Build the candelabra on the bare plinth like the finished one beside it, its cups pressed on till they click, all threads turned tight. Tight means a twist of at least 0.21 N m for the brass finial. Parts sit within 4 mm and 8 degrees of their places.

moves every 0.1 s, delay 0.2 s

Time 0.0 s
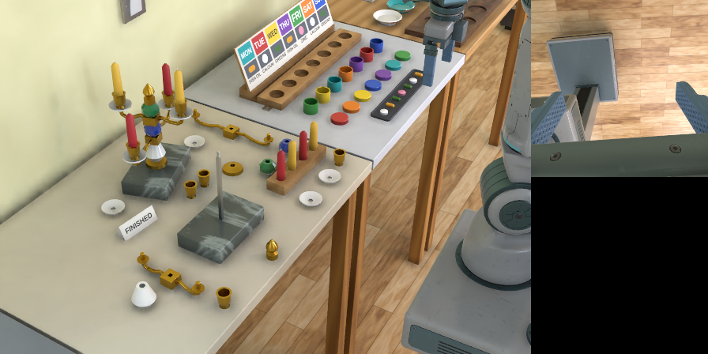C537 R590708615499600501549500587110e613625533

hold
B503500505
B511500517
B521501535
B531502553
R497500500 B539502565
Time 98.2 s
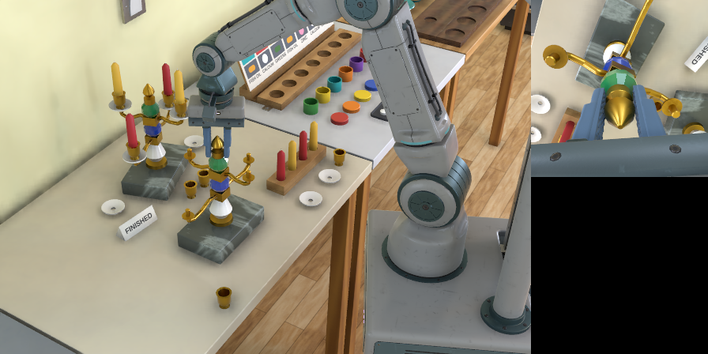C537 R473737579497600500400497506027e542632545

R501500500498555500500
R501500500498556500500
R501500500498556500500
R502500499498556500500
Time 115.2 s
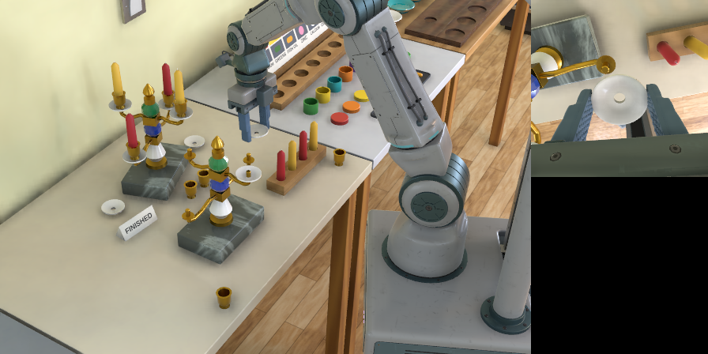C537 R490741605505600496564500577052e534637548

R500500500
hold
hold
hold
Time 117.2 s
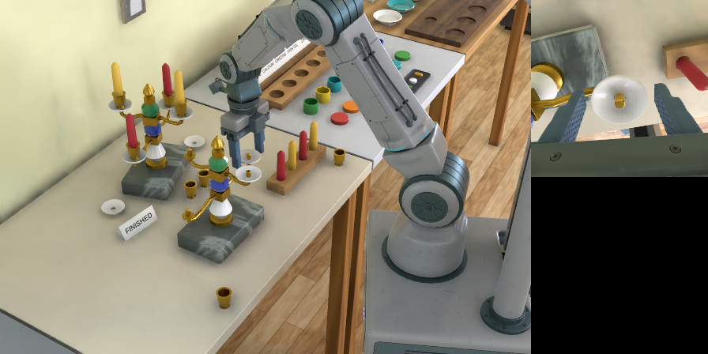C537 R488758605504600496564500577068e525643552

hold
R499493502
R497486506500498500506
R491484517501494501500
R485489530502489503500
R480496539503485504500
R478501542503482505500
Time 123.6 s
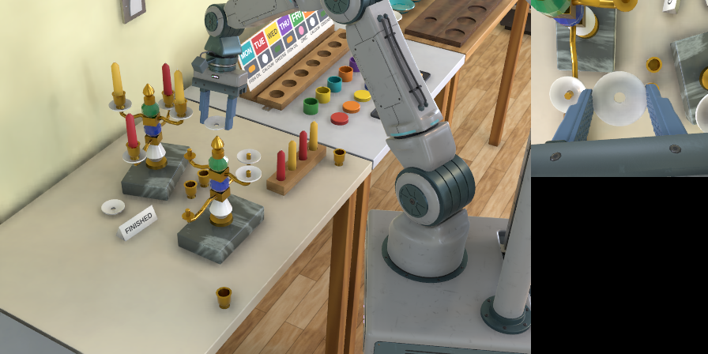C537 R469736605490596476407499536051e538643570

R476479466499486500500
R479487475500492500500
R486493485500497500500
hold
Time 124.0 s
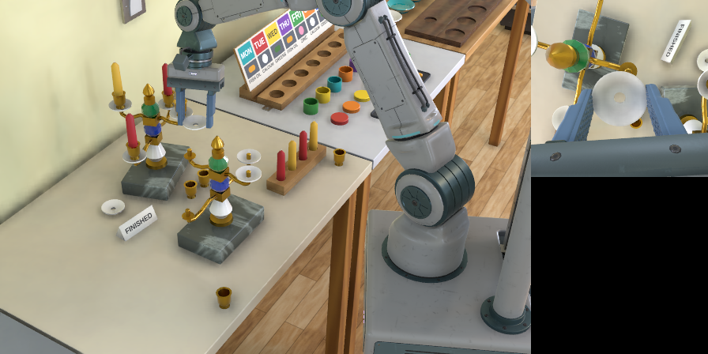C537 R459727591495596474402499517051e535642565

hold
hold
R500500500
R500503500
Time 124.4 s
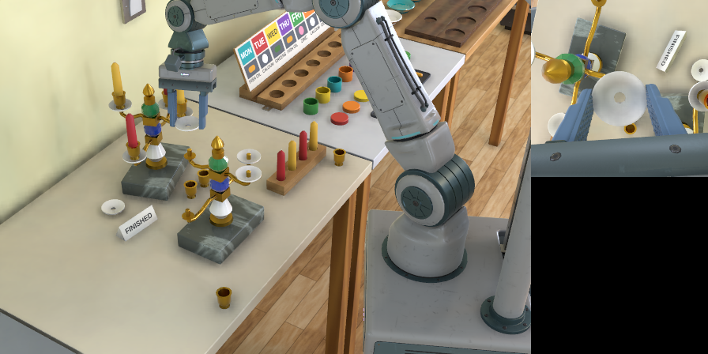C537 R458726590495596474401499517051e534642565

R500510499
R500519499499500500500
R499527499
R499528499499500500500
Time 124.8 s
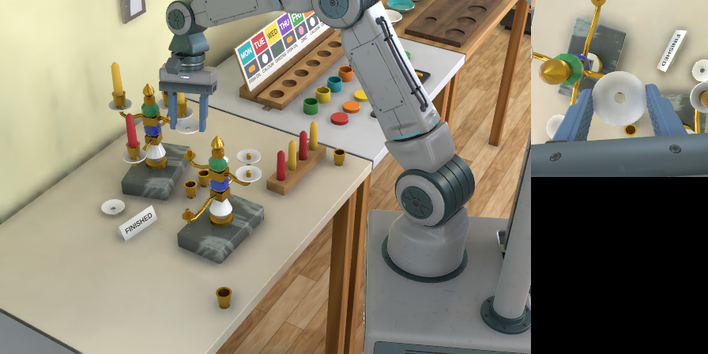C537 R458730589495596473401499517051e534643566

R500521499
R501514499
R500511500
R500511500
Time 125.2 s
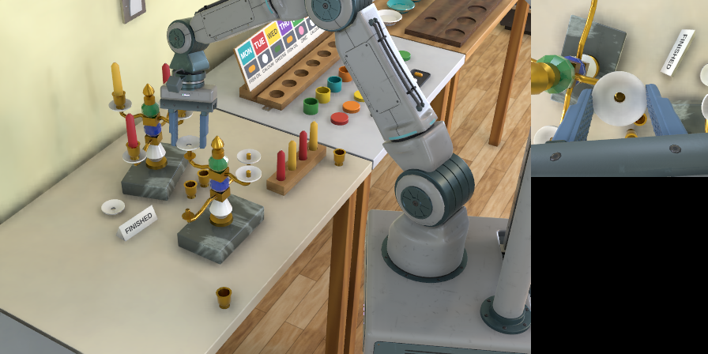C537 R457740589495596473401499517051e531645568

R500512500
R500509500
R500505500
hold
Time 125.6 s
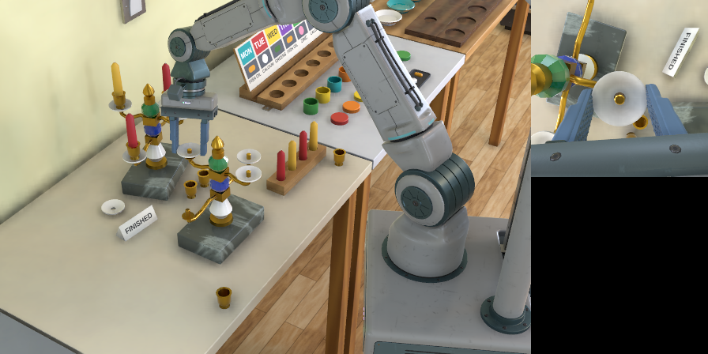C537 R457744589495596473401499517051e530646569

hold
R500501500500500500517
hold
hold
hold
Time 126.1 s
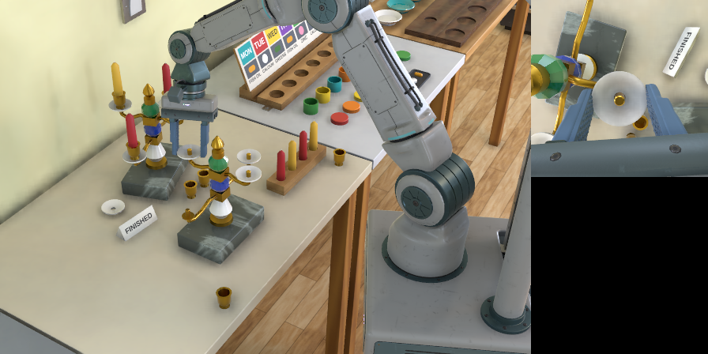C537 R457744589495596473401499517068e530646569

R500499500
hold
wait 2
R500492500
R497484501500500500506
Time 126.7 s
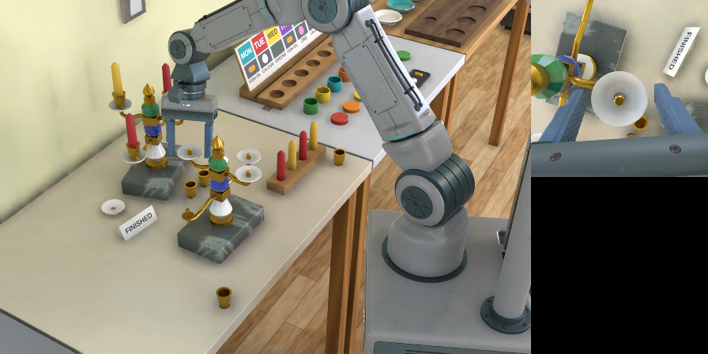C537 R457744589495596473401499517068e530646569

R485476502
R472475503
R460483501504500499500
R455494496508500498500
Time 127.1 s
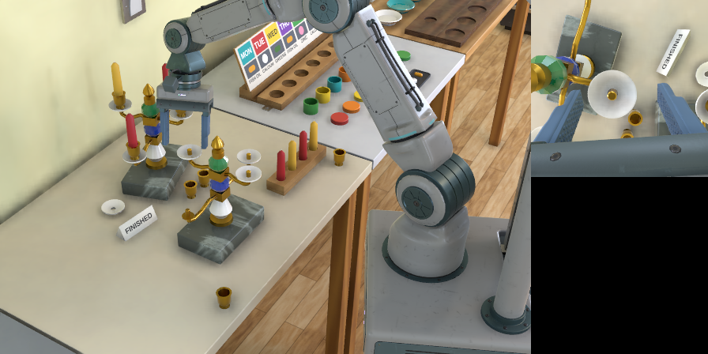C537 R450734590495596473401499517074e528647568

R454506490513500498500
R456515488517500498500
R460523488519500497500
R464529488519500497500
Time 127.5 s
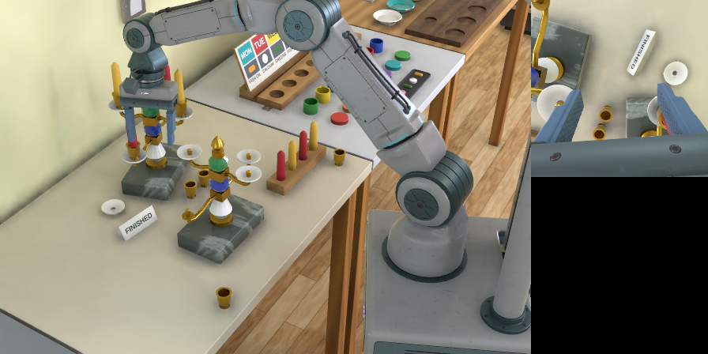C537 R434736587498599489401500517074e515655563

R467535491519500497500
R471538496519500498500
R475541503519500498500
R478543510519499498500
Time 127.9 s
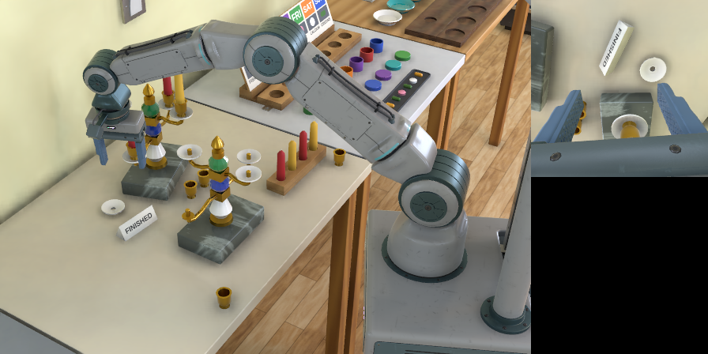C537 R420750583502599515401500517074e501667553

R482543518519499497500
R485541525518500497500
R489538531513500498500
R492535533507500500500
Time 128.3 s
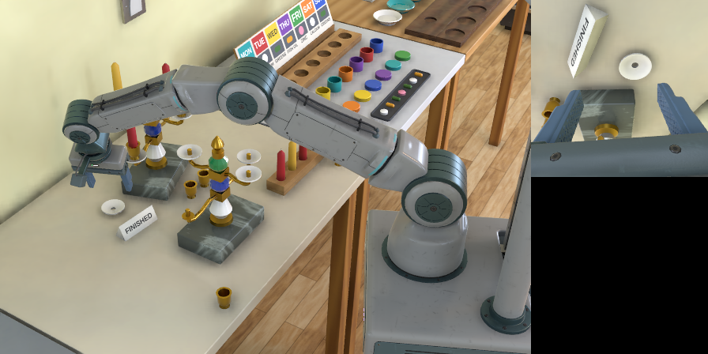C537 R412767589506592540401500516074e489684546

R495526529503500500500
R497517520
R498507509
R500502503
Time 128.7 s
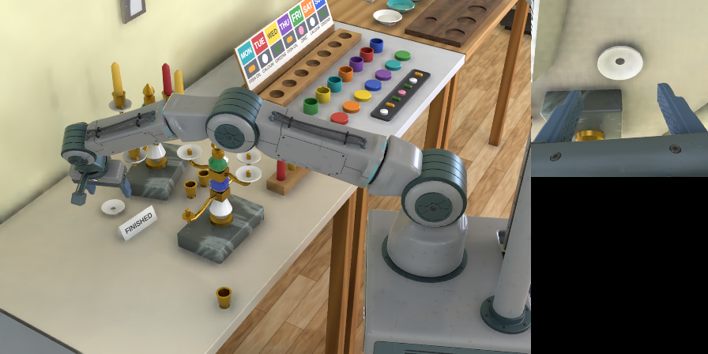C537 R410779600507589546401500516074e486698550

hold
hold
R500511500
R499521501
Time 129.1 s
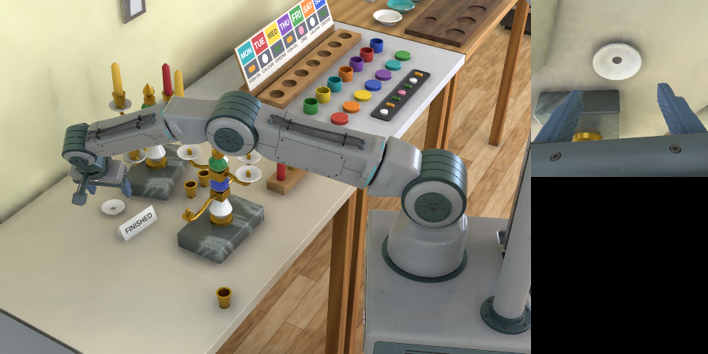C537 R409779601507589546401499516074e486699551

R499526501
R499522501
R500515500
R501509500
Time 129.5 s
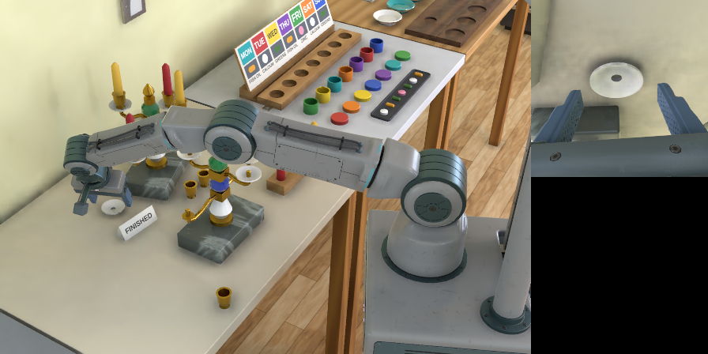C537 R409789601507589546401500516074e484705551

R500503500
hold
R500501500500500500474
hold
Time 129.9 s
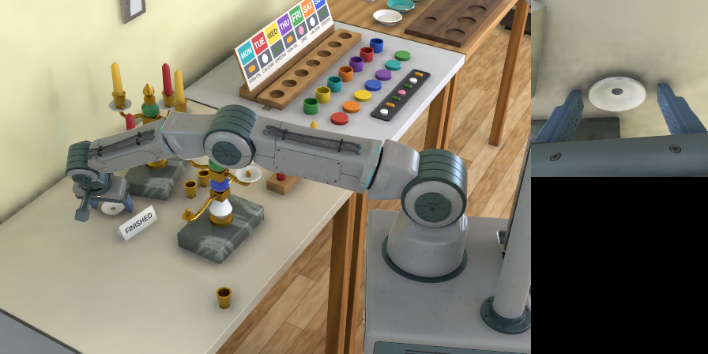C537 R409790601507589546401499516074e484706551

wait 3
R500501500500500500494
hold
hold
R500493499
R500484497500501501500
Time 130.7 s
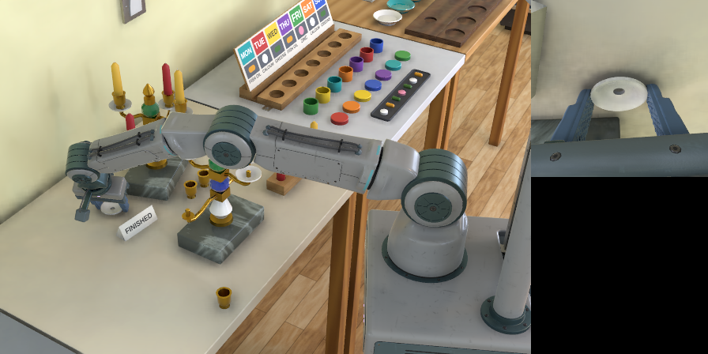C537 R409790601507589546401499516053e484706551

R500472487500506501500
R501467477500512500500
R501464470500516500500
R504466468500518500500
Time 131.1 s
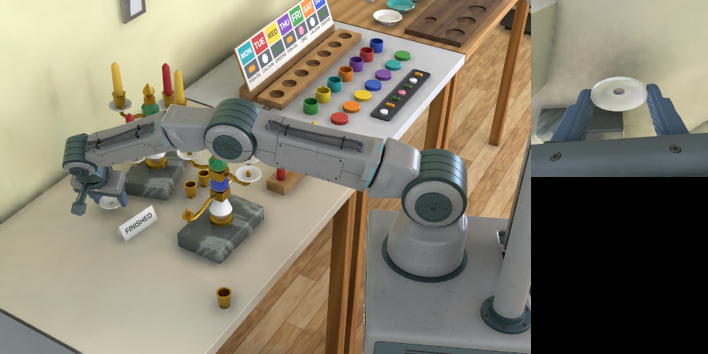C537 R409779595511589545404499527053e485701548

R507466467500519500500
R510467467500520500500
R514468467500520500500
R518469468499520500500
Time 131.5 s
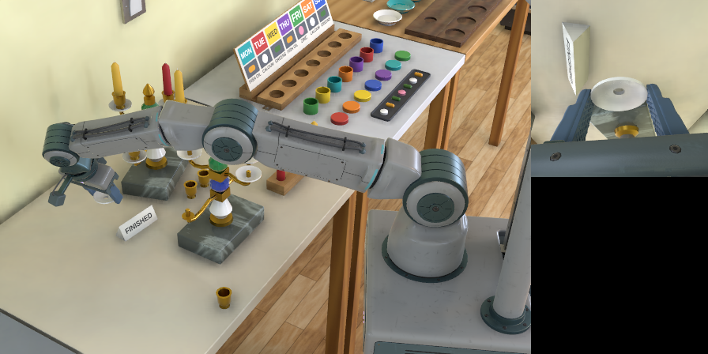C537 R412765581522589540414498552053e484697542

R523470469499520500500
R528473472500520500500
R533476474500520500500e516459484
R537479477500519500500
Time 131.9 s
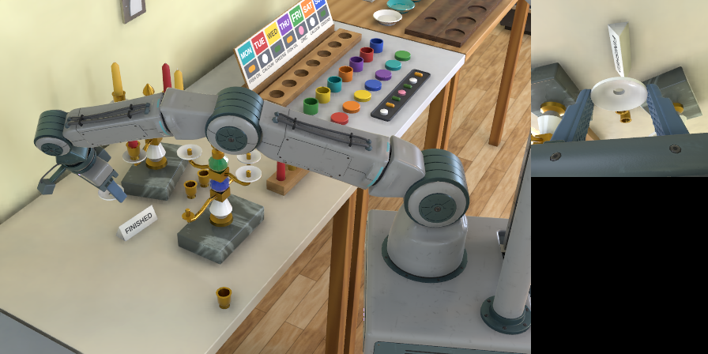C537 R422754569532589532432498573053e488685537

R541483481500519500500
R544486485500520500500
R545488488500520500500
R545489489500519500500
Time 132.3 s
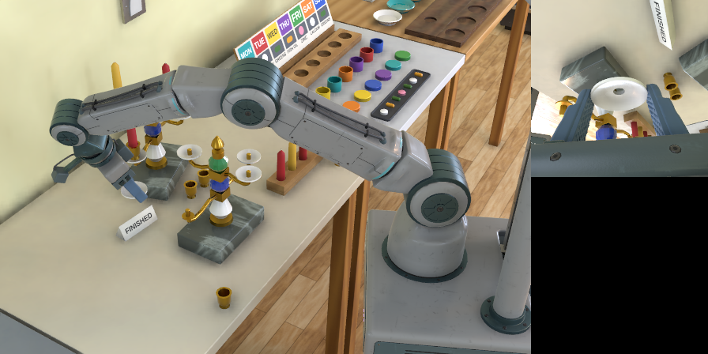C537 R437748562539589524452498588053e496668532

R544488488500518500500
R541486488500517500500
R530486488500512500500
R519489491499506500500
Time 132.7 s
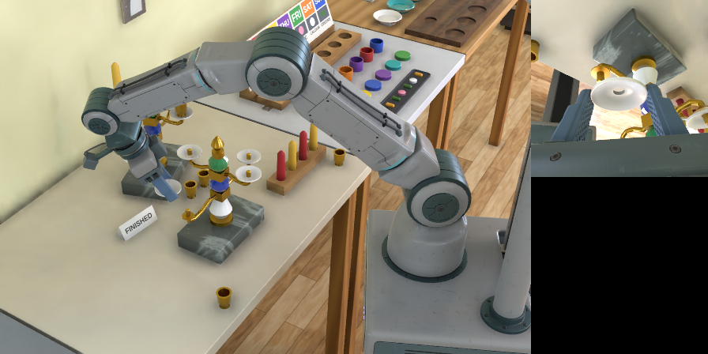C537 R456742557543589512478497598053e508654531

R508494495
hold
R500500500
hold
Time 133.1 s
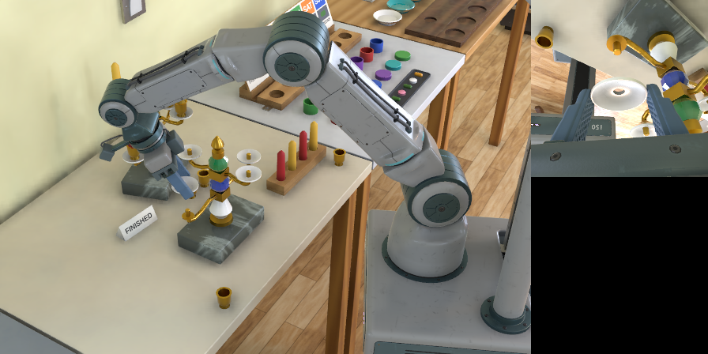C537 R460739555544589510481498598053e512650530

R500501500
R500507501
R500515501
R500524501
R500529501
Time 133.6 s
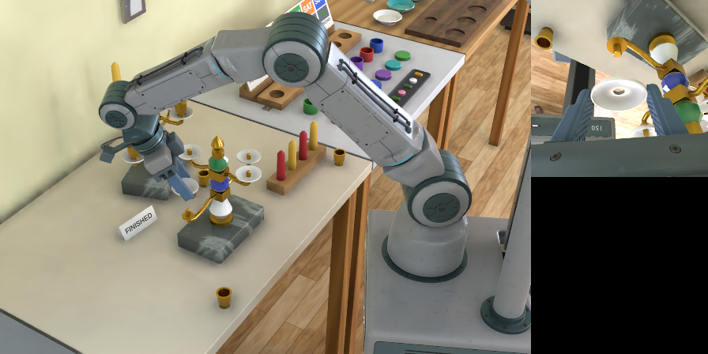C537 R460742555544589510481498598053e511651530

R501525501
R500517501
R500511500
R500511500
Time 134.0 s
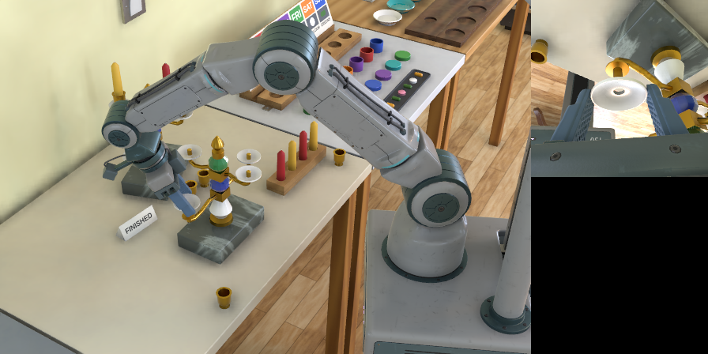C537 R460753555544589510481498598053e507654530

R500511500
R500511500
hold
hold
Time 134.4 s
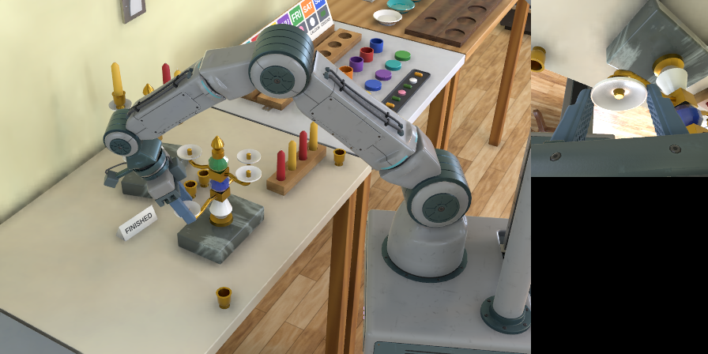C537 R460757555544589510481498598053e506656530

R500501500
hold
R500501500501501500515
hold
R501500500500500500500
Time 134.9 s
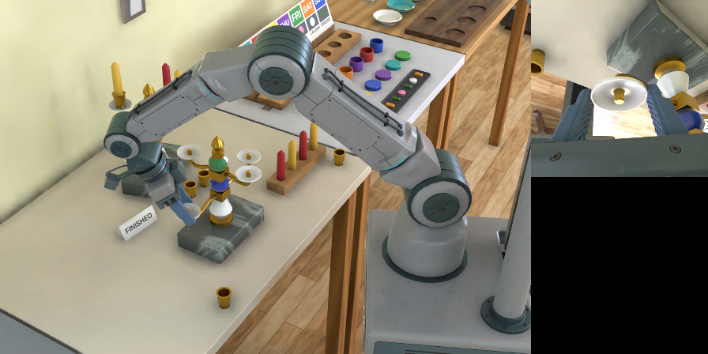C537 R460757555544589510482498598067e505656530

hold
R500500500
hold
hold
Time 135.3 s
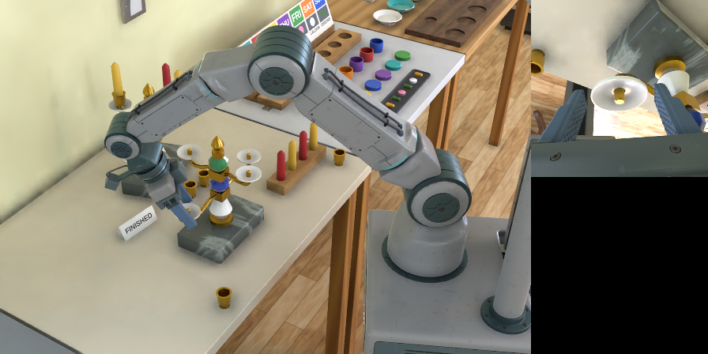C537 R460757555544589510482498598068e505656530

hold
R494495499
R486491497
R480486494
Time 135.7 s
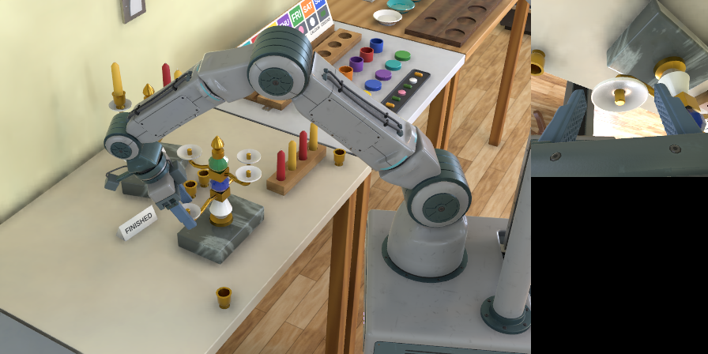C537 R458756555544589510482498598068e505656530

R481484491500502501500
R494482485500507502500
R510483478499513503484
R522488473499517504500
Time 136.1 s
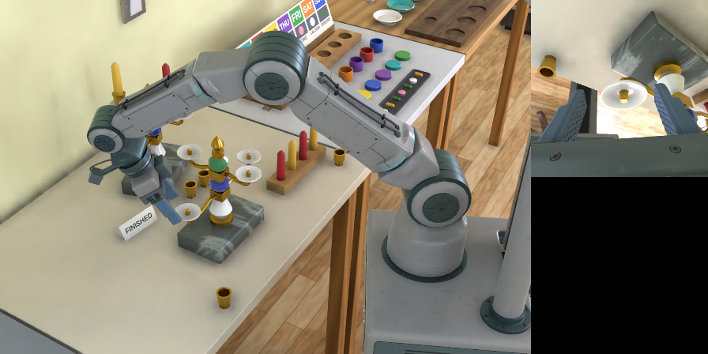C537 R453751551543590508486498599068e504657529

R528496471499519505500
R529507471500520505500
R528514472500520505500
R525521475500520504500
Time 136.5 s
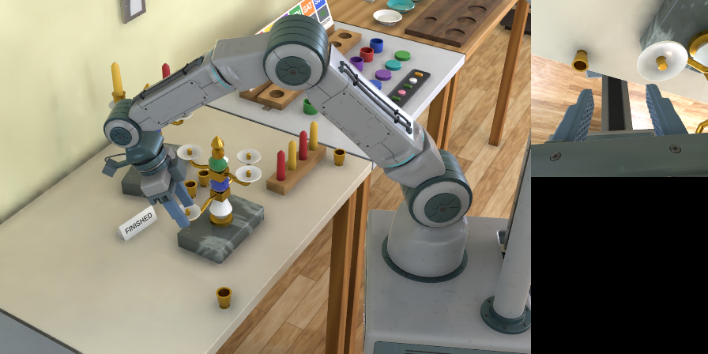C537 R463749540538593497512499599052e514648527

R522525477500520504500
R519530480501520505500
R516533481502520505500
R513536484502520504500
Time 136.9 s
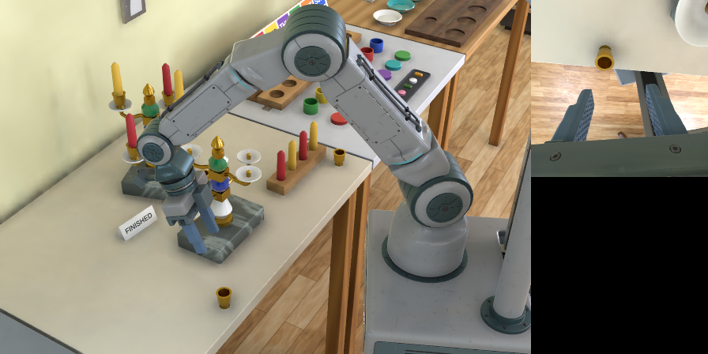C537 R473760529528595487543499590052e519644524

R510536487502519504500
R507531492501514503500e492508494
R505522495500508502500
R502512498500503501500
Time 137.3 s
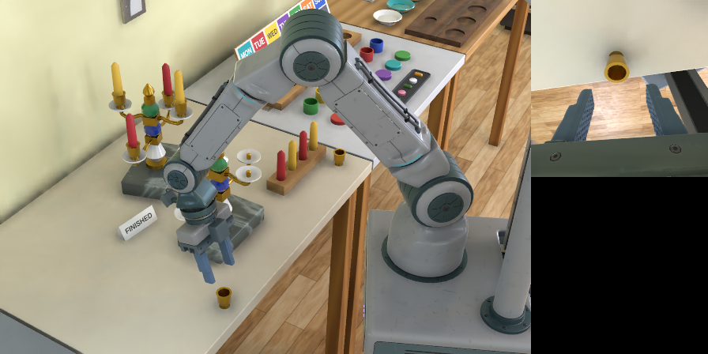C537 R477774525520597484563500578052e517646522

R500504499
hold
hold
R500511500
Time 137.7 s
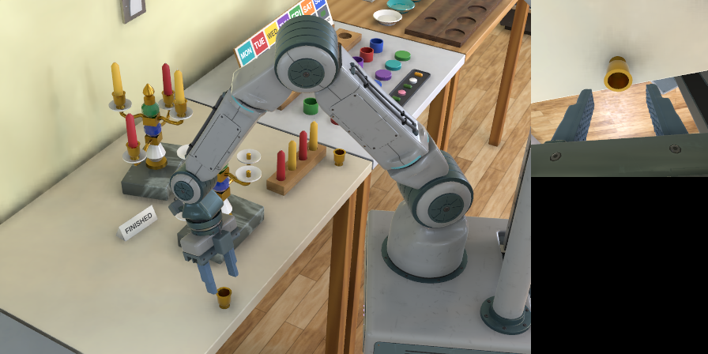C537 R477776524520597484564500577052e515647521

R501521501
R501526501
R500522501
R500515500
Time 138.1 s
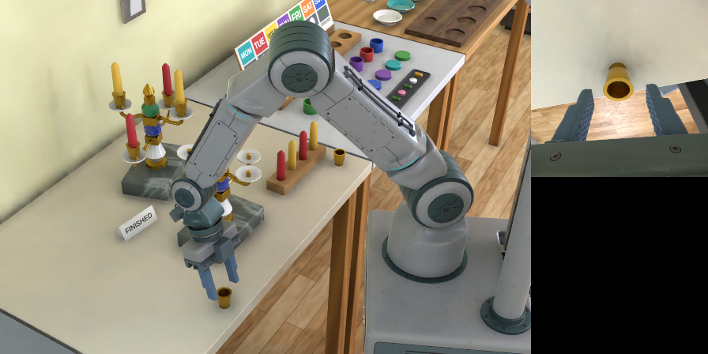C537 R478784524520597484564500577052e511651522

R500509500
hold
hold
hold
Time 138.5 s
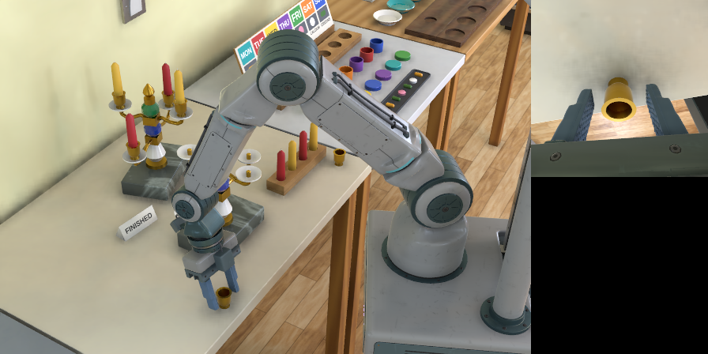C537 R478787524520597484564500577052e508654522

R500500500500500500465
hold
hold
hold
hold
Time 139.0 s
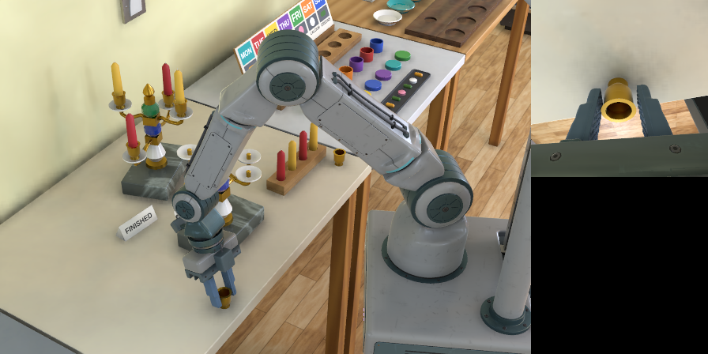C537 R478787524520597484564500577028e508654522

hold
R500491500
R499481501500502500500
R497469505500508500500
R494463510500514500500
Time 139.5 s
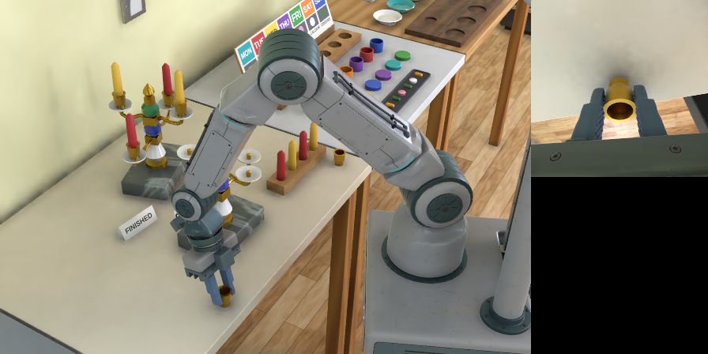C537 R477784524519597483564500577028e510652522

R491459514500518500500
R490460515500519500500
R489461517500520500500
R488462519500520500500
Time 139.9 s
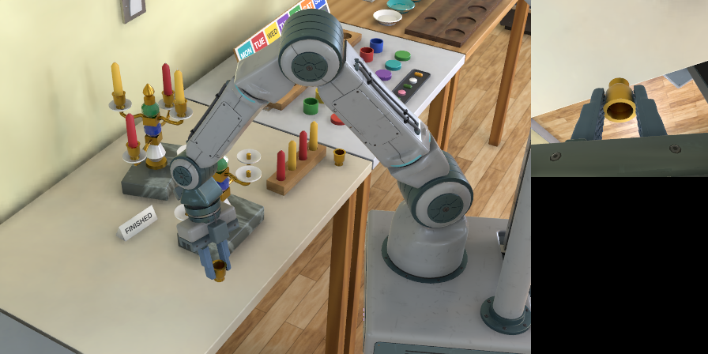C537 R474768529515597479580500560028e520644524

R487464522500520500500
R486466523500520499500
R485468526500520499500
R483471528500520500500
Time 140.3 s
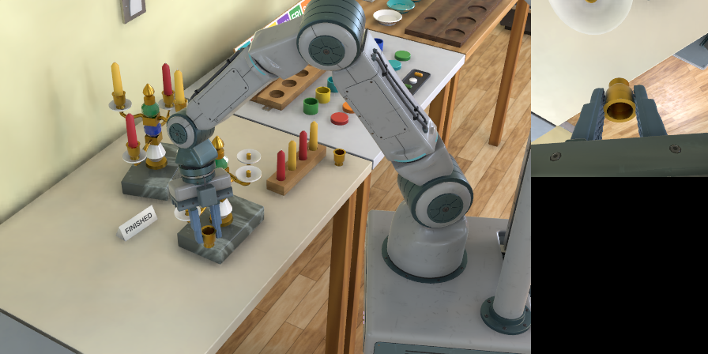C537 R469753538509597476594500535028e526639526

R482477531500520500500
R481483532500518500500
R483492528500513500500
R488499520500507500500
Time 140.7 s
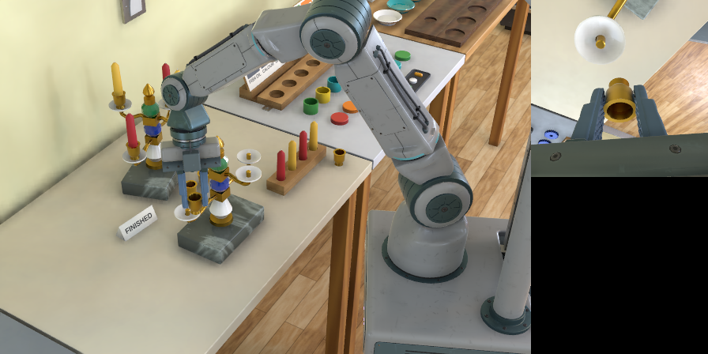C537 R462743550502597474600500508028e526639530

R494501510500503500500
R498501503
hold
hold
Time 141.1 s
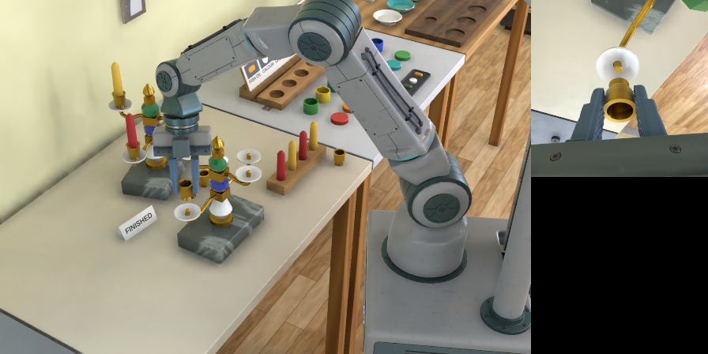C537 R458743556501597474600500501028e523641532

R500507500
R500514499501500501500
R500519499
R501518500
R501516501
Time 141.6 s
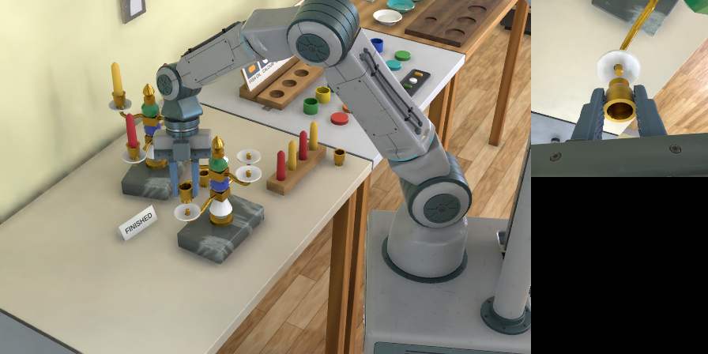C537 R458746555500597475600501501028e521642532

R500513500
R500512499
R500512499
R500512499e492505497
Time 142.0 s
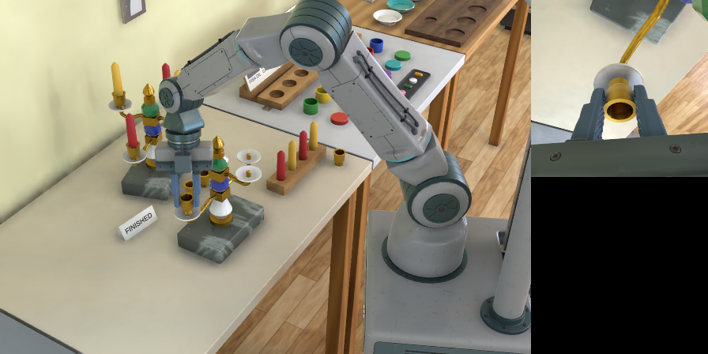C537 R458753555500597475600500501028e519644532

R500515498
R500516498
hold
R500512498500500499500
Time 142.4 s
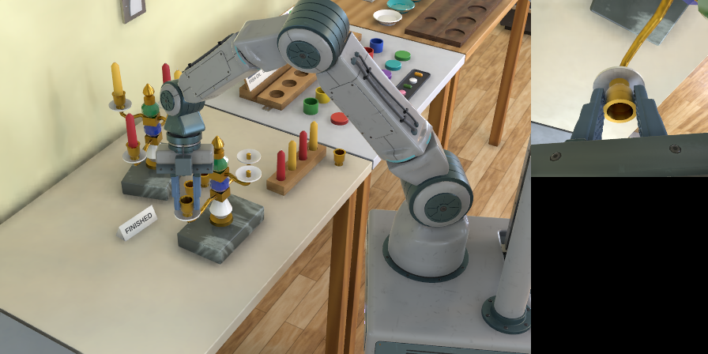C537 R458754555499597474600501501028e518645532

hold
R500511498
R500508499
R500504499
R500501500
R500498500
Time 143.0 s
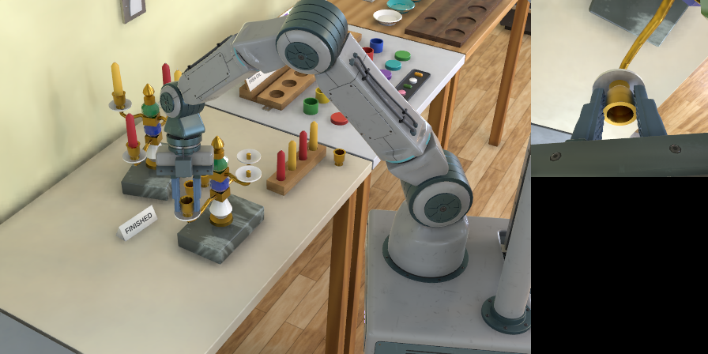C537 R458754555499597474600501501028e518645532

R500497500
hold
hold
R500497500500500499518
